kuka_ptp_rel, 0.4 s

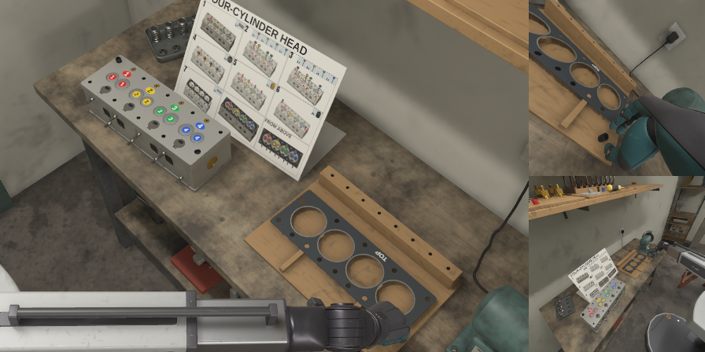R joints 25 80 123 22 -48 -47, 699 -239 54, 2 -11 -99, 99 17 0, 23, tips 15 28 122, 24 66 123, 7 67 123, -9 31 78, -18 32 70. Torso joints 708. Base. Camera 266 -555 1274, 29 51 -81, 87 -50 0

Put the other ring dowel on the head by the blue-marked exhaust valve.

PTP_REL {A1 -0.12, A2 0.00, A3 -0.8, A4 -0.08, A5 0.04, A6 0.15}
